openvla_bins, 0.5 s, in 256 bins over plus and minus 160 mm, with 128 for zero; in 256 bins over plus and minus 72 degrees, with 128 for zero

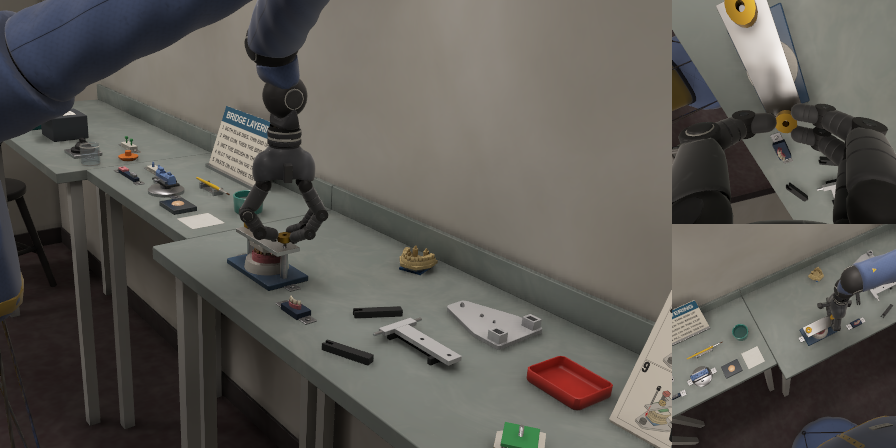R -97 27 1399, -3 94 34, 98 -4 22, 17, tips 0 -21 159, 15 17 160, -15 20 160. Camera 1413, 4 -94 -34

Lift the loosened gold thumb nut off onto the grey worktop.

151 113 137 126 187 150 2 128 129 127 128 128 128 128 127 127
